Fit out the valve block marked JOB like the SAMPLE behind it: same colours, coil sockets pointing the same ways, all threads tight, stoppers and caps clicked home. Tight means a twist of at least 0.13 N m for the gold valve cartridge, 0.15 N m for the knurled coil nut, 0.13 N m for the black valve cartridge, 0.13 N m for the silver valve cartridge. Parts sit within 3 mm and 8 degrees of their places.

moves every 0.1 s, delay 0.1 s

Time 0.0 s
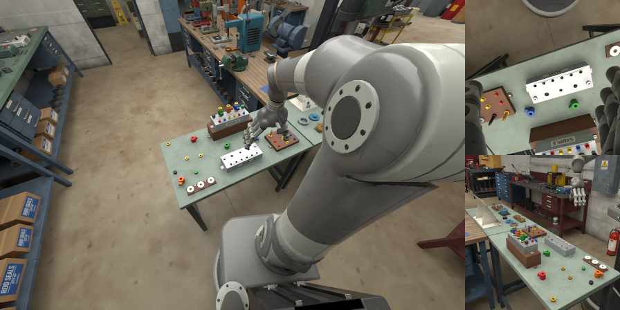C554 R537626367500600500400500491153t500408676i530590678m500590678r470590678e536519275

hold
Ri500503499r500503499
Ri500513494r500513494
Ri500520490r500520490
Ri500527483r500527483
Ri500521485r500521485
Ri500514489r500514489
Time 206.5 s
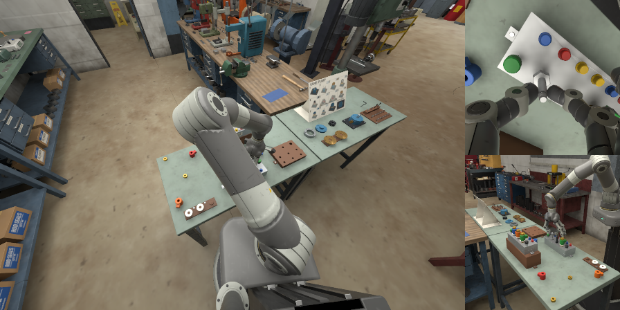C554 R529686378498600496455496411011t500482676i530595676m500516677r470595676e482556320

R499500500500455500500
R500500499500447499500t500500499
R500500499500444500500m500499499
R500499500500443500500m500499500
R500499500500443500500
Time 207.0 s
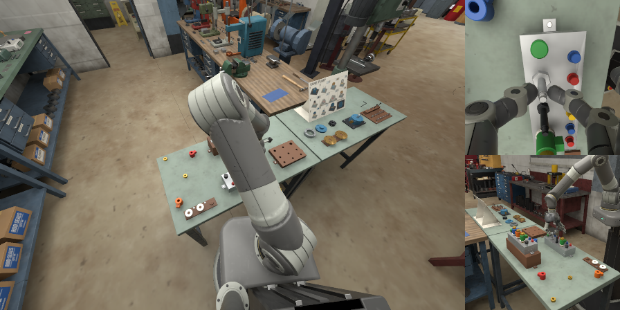C554 R529686378502600496546496411012t500481675i530595676m500517677r470595676e492548320

R500500499500443500500
R500500500500443500500
R500499500500444500500
R500499500500444500500
R500500499500443500500
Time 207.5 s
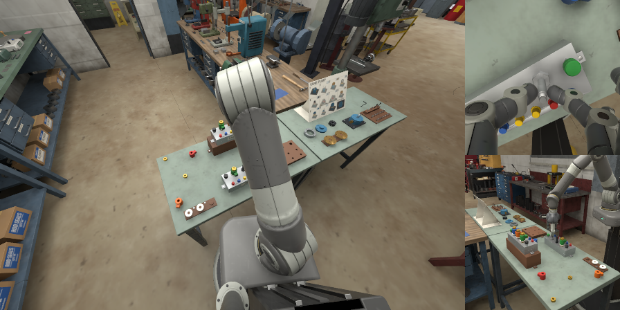C554 R529686378505600500600495501012t500481675i530595676m500517677r470595676e506541319

R500500499500444500500
R500499500500444500500
R501499500500444500500
R501500500500444501500
R501500499499443500500
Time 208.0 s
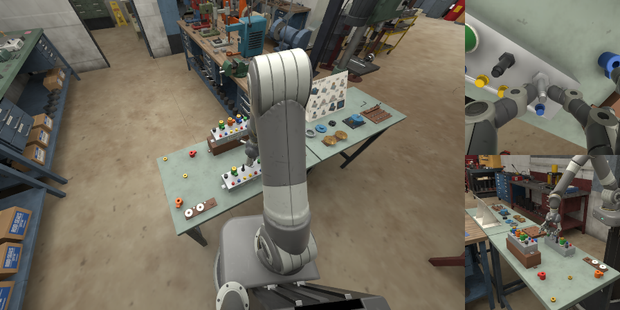C554 R529686378502600504544495589012t500481675i530595676m500516677r470595676e520536318

R501500500500443500500
R500500500500444500500t500501500
R501500500500444500500
R501500501499443500500
R500500501499446500500
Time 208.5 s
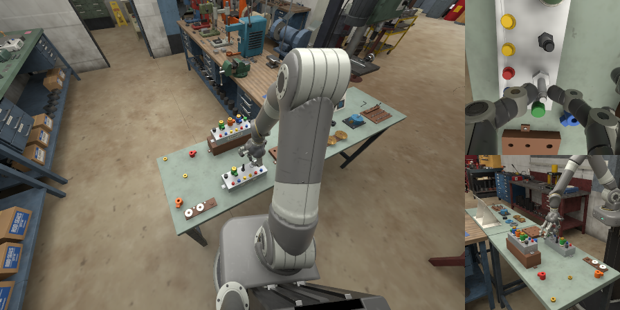C554 R529686378498600504440496580012t500481675i530595676m500516677r470595676e534535319

R500500500500456501500
R500500500500470501500t500501500
R500500500500485500500
R500500500500495500500
R500500500
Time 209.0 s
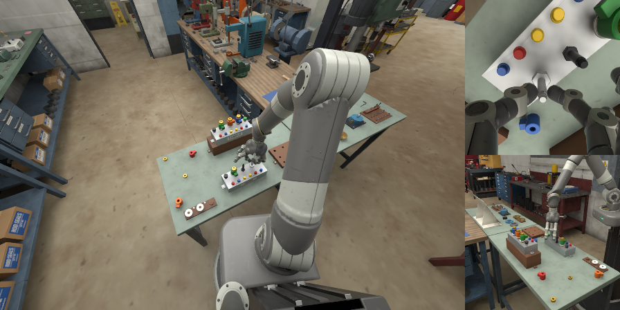C554 R529686378496600501405496531012t500481675i530595676m500516677r470595676e543537320

Rt500501500
Rt500499501i500530481m500498501r500530481
R500500500500501500500t500498501m500497501
R500500500500502500500m500496501
R500500500500504500500t500501500m500499499
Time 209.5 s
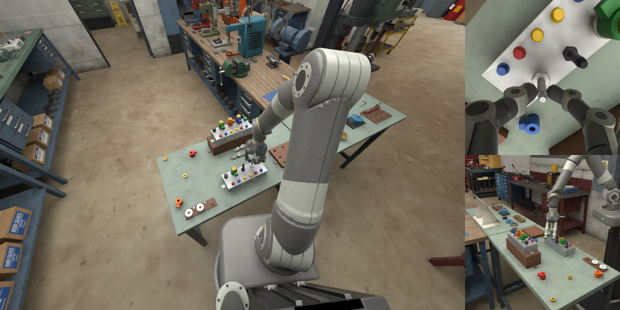C554 R529686378496600502405495532012t500480676i530621660m500515678r470621660e544537320

R500500500500507500500t500512496i500499500m500483492r500499500
R500500500500517500500t500522490i500495504m500468482r500495504
R500500500500528500500t500528485i500493506m500459474r500493506
R500499500500540500500i500492506r500492506
R500499499500549500500t500527486i500492506m500459475r500492506
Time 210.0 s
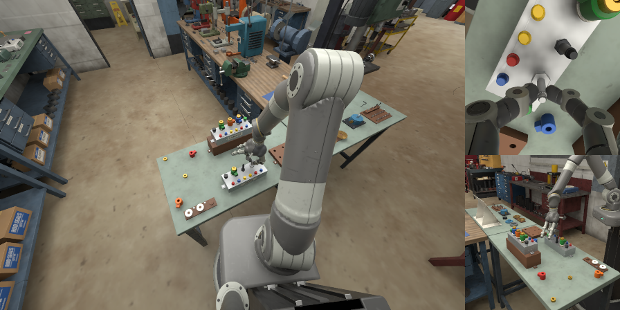C554 R529686378496600503422495562006t500484675i530619662m500513677r470619662e540536320

R500499500500552500500i500492506r500492506
R499499500500552500500i500492505r500492505
R499499500500552500500i500492505r500492505
R499499500500552500500i500492505r500492505
R499499500500552500500i500492505r500492505
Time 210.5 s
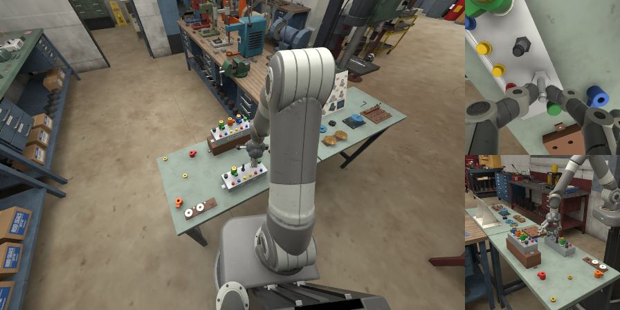C554 R529686378500600505511495599006t500484675i530606671m500513677r470606671e529536319

R499499500499552500500
R499499500499552500500
R499499500500552499500
R499499500500552499500
R499499500500552500500
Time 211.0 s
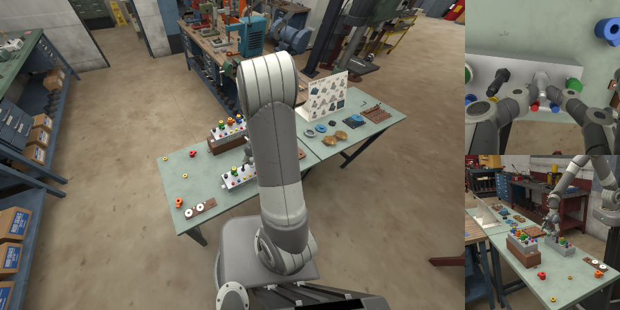C554 R529686378504600502590495543006t500484675i530599675m500513677r470599675e515538319

R499499501500552500500
R500499501500552500500
R500499501500552500500
R500499501500552500500
R500499501500552500500
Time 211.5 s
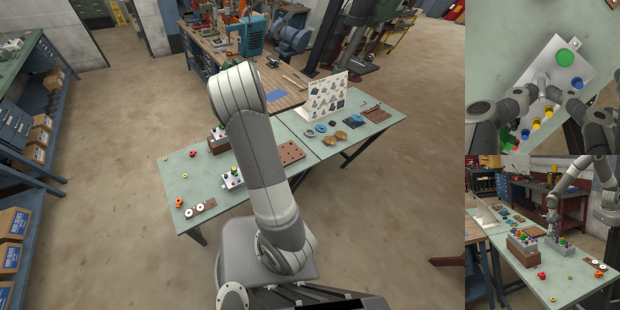C554 R529686378504600497584496447006t500484675i530599675m500513677r470599675e502543319

R500499501500552500500
R500499501500552500500
R500499500500552500500
R500499500500552500500
R500499500500551500500
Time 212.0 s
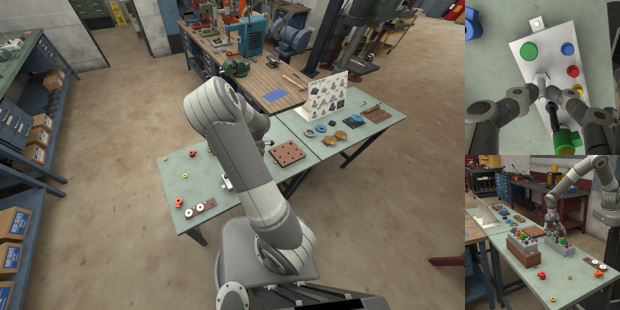C554 R529686378500600495499495400006t500484675i530599675m500513677r470599675e489550320

R500499500500542500500
R500499500500529500500
R500499500500515500500
hold
R500499500500500500500
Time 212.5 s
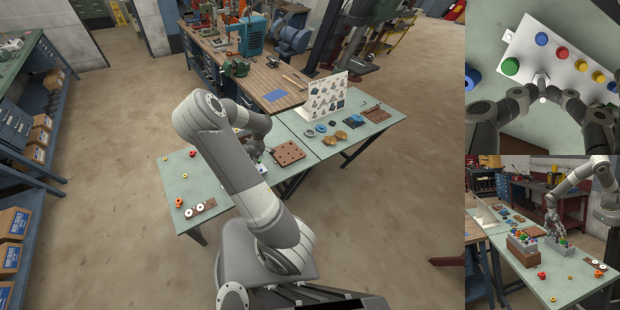C554 R529687378497600496445495417006t500484675i530599675m500513677r470599675e481557320

hold
Rt500520491m500468483
Rt500507497m500488495
R500499500500498500500t500499500m500501500
R500499500500495500500t500498500m500502500
R500500500500490500500t500498500m500502500
R501500500500479500500
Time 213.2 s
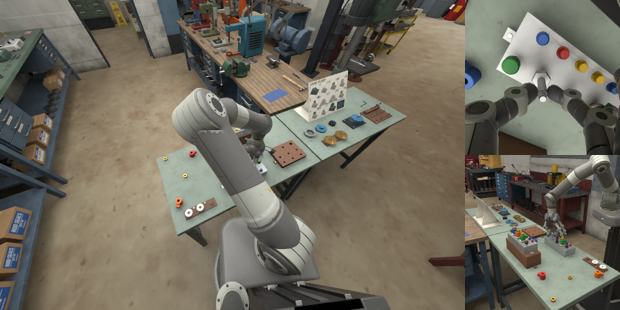C554 R529686378497600496449495414011t500481675i530599675m500516678r470599675e482557320

R501500500500467500500
R500500500500456500500m500500499
R500500499501448500500t500501499
R500499500501445500500
R500499500500445500500
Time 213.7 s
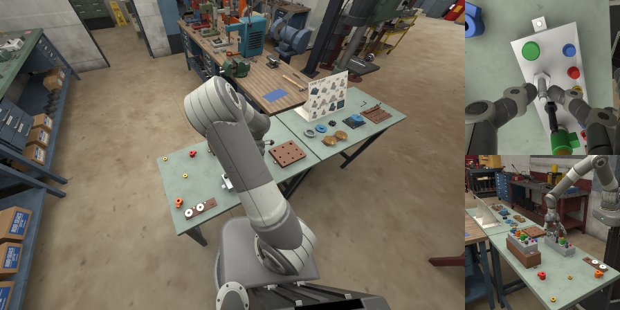C554 R529686378501600496524496403012t500481675i530599675m500517677r470599675e490550320

R500500500500445500500
R500500499500445500500
R500499499500445500500
R500499500500445500500
R500500500500445500500
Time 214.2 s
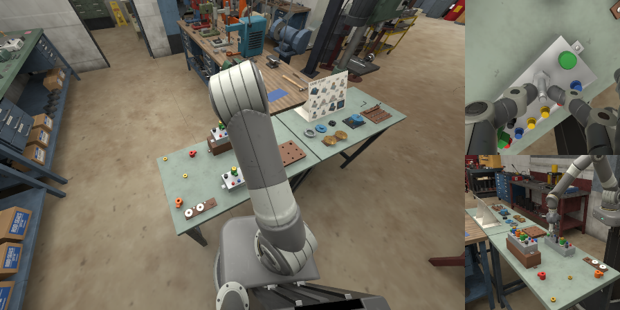C554 R529686378504600499597496475012t500481674i530599675m500517677r470599675e503542319

R500500499500445500500
R500500499500445500500
R500499500500445500500t500500501
R500499500500446500500
R501500500500446500500
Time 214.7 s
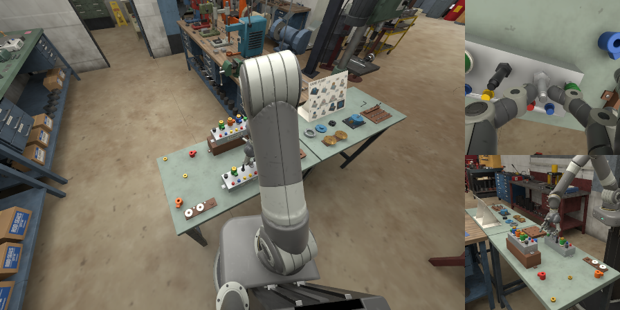C554 R529686378503600503568495573012t500481675i530599675m500517677r470599675e516537319

R501500499500445500500
R501500500500444501500t500500499
R501500500499445500500
R501500500499445500500
R500500500500445500500
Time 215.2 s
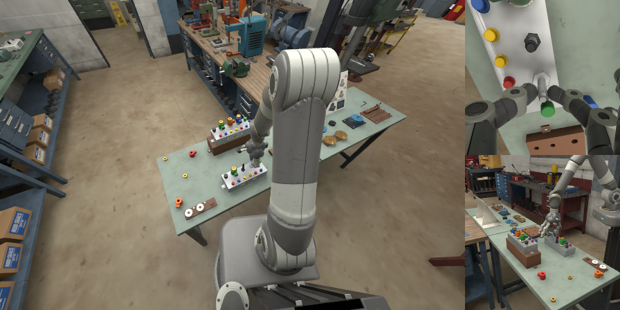C554 R529686378499600504468496595013t500481675i530599675m500517677r470599675e530536319

R500500500500448500500
R500500500500458500500
R500500501500470501500
R500500500500484501500
R500500500500495500500t500501500
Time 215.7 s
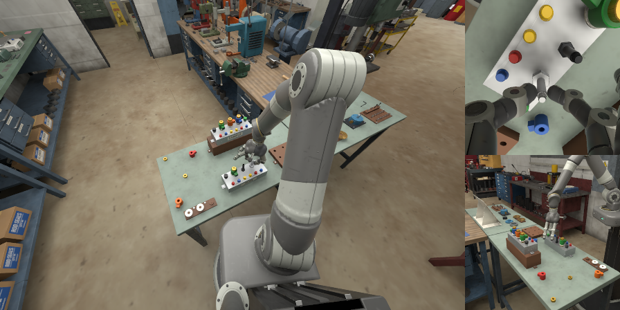C554 R529686378496600502410495543013t500481674i530599675m500517677r470599675e542536320

R500500500
hold
Rt500497501i500526482m500498501r500526482
R500500500500501500500
R500500500500502500500m500497501
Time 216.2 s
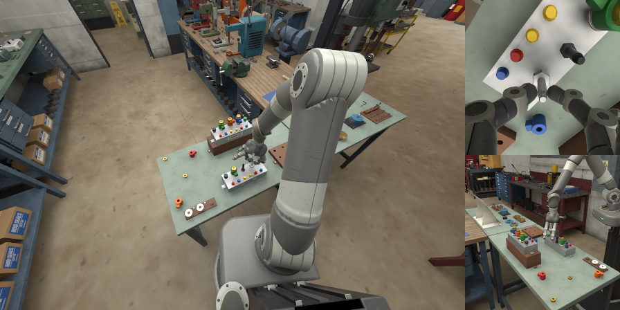C554 R529686378496600502409495542013t500480675i530612667m500516678r470613667e542536320

R500500500500504500500m500496500
R500500499500507500500m500499500
R501500499500517500500t500510497i500498501m500484493r500500499
R500500500499529500500t500521492i500495505m500469483r500497503
R500500500499542500500t500527486i500493506m500458473r500493506
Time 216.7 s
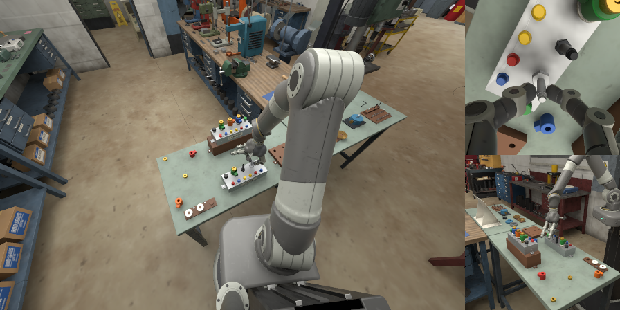C554 R529686378496600503420495560008t500482675i530623659m500513678r470621660e541536320

R501499499500551500500t500525487i500492506m500460474r500492506
R500499499501555500500t500525487i500492506m500459474r500492506
R500499499500556500500t500525488i500492506r500494505
R500499499500557500500i500492505r500493504
R500499499500556499500i500492505r500496503
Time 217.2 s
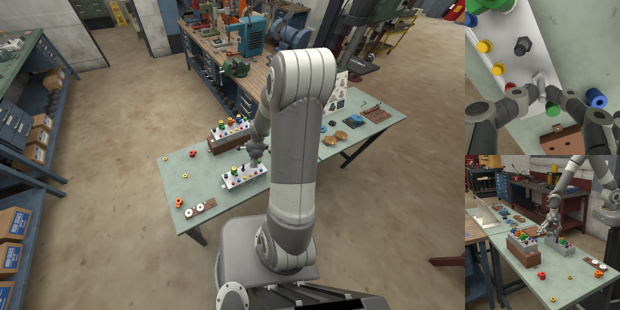C554 R529687378500600504508496600006t500483674i530611668m500512677r470611668e529536319

R500499500499556500500i500492505
R500499500500556500500i500492505
R499499500500556500500
R499499500500556500500
R499499500500556500500
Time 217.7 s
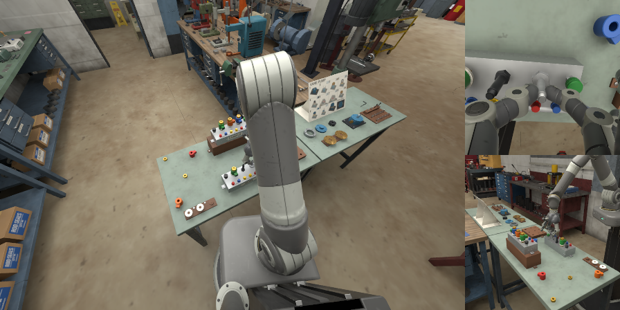C554 R529687378504600502592496539006t500483674i530600675m500512677r470607671e515538319

R499499500500555500500
R499499500500556500500
R499499500500556500500
R499499500500555500500
R500499501500556500500
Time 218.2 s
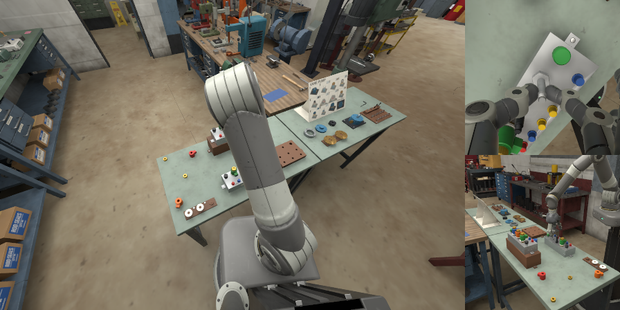C554 R529687378503600497577496437006t500483674i530599675m500512677r470608671e501543319

R500499501500556500500
R500499501500556500500
R500499501500556500500
R500499501500554500500
R500499501500543500500
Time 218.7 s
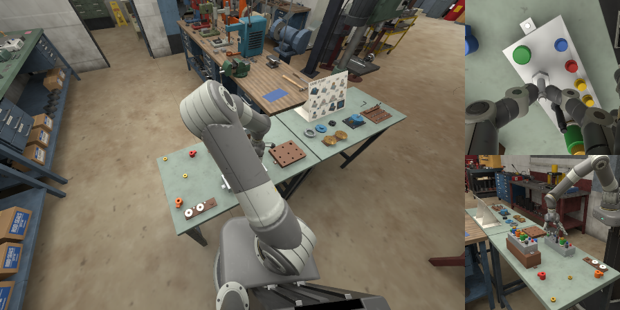C554 R529687378499600495480495402006t500484674i530599675m500512677r470608671e487552320

R500499501500530500500
R500499501500516500500
hold
hold
R500500500500500500500
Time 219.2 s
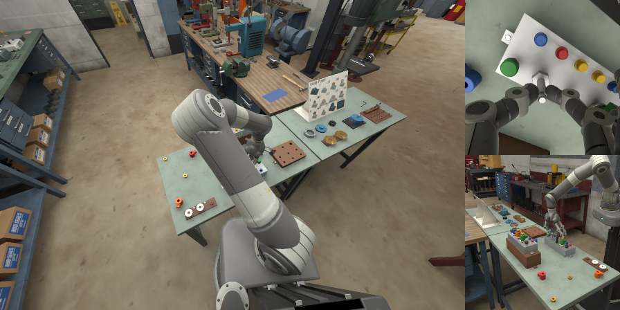C554 R529687378498600496444495417006t500484674i530599675m500512677r470608671e481558320

hold
hold
hold
R500500500500500500500
hold
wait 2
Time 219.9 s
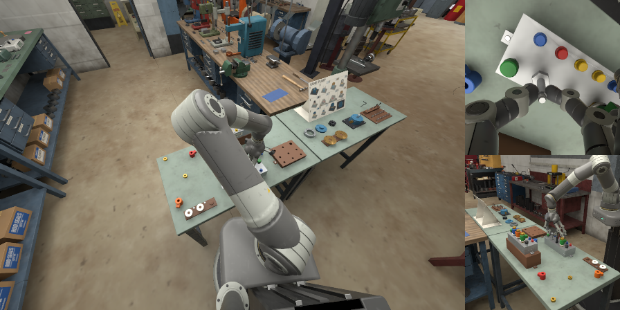C554 R529687378498600496443495418006t500483674i530599675m500512677r470608671e481558320

Rt500523489m500460476
R500499500500498500500t500512495m500479490
R500499501500496500500t500499500m500499500
R500499501500494500500t500498500m500501500
R500500501501490500500t500498500m500502500
R501500500500478500500
R501500499500467500500
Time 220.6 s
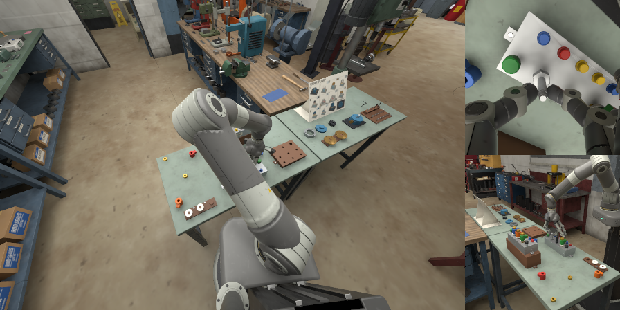C554 R529687378498600496451496413011t500481674i530599675m500516678r470608671e482557320

R501500499500456500500m500499499
R501500499500448500500t500502500
R500500500500445500500
R500500500500444500500
R499500500500444500500
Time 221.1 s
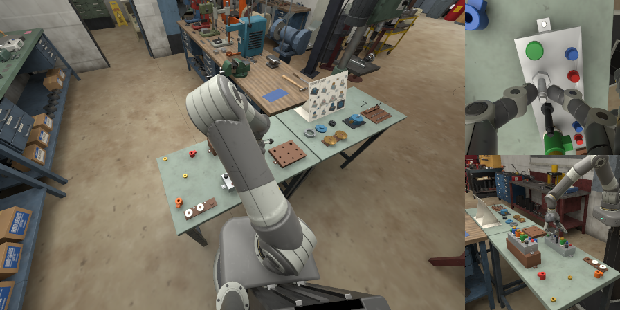C554 R529687378501600496534496406011t500482675i530599675m500516678r470608671e492549320

R499499500500445500500t500501499m500498499
R500499499500445500500
R500500500500445500500t500501499
R500500500500445500500
R500500499500445500500
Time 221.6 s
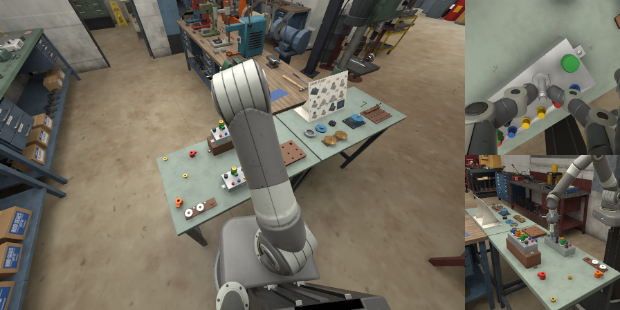C554 R529687378504600499599495486011t500482674i530599675m500516677r470608671e505541319

R500499499500445500500t500502500
R501499500500445500500
R501500500500445500500
R501500500500445500500t500502499m500497499
R501500499499445500500
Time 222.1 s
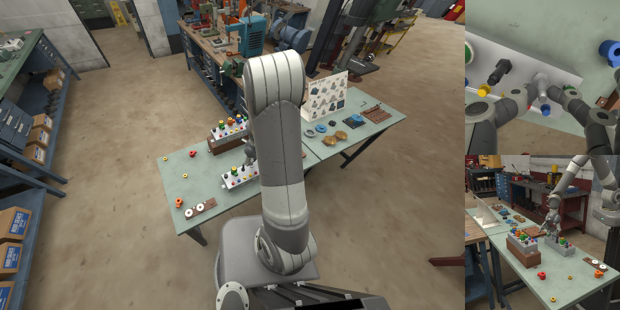C554 R529687378503600504559495580011t500482675i530599675m500516677r470608671e519537319

R501500500499444500500m500498500
R500500500499444501500t500502499
R501499500500445501500m500497500
R501499501500445500500
R501500501500447500500m500497499
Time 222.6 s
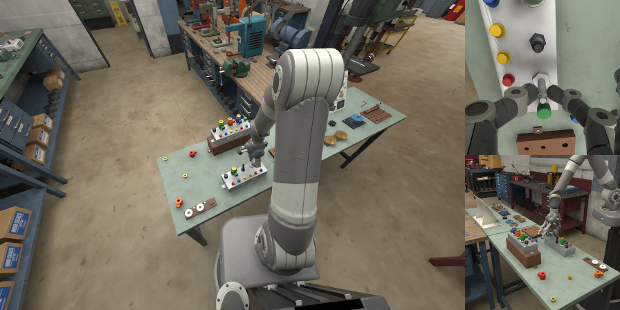C554 R529687378498600504457496590010t500482674i530599675m500516678r470608671e534536320

R500501500500457500500
R500500500500470500500t500503499
R500500500499485500500
hold
R500500500500500500500
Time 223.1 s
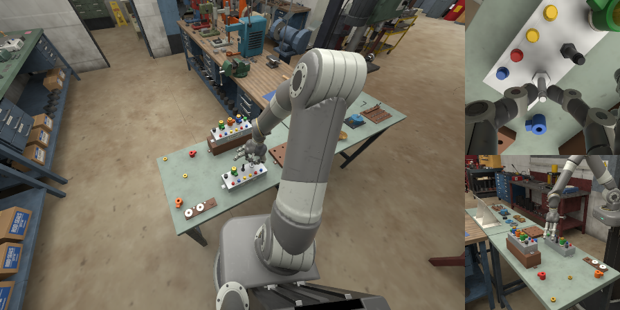C554 R529687378496600502409496541010t500482674i530599675m500515678r470608671e542537321

hold
Rt500502500i500525482m500492497r500516487
Rt500512495i500520487m500477489r500514489
R500500500500501500500t500522490i500508495m500463479r500507494
R500500500500504500500t500525487i500493505m500460475r500498501
